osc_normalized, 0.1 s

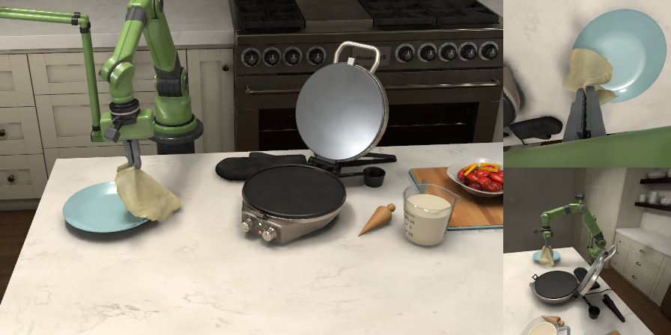R 443 -70 1039, 0 8 -100, -5 -100 -8, 3. Camera 1797 90 1770, -88 7 -48, 8 100 0

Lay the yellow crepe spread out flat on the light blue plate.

[-0.006, -0.045, -0.023, -0.019, -0.001, 0.001, 0.92]
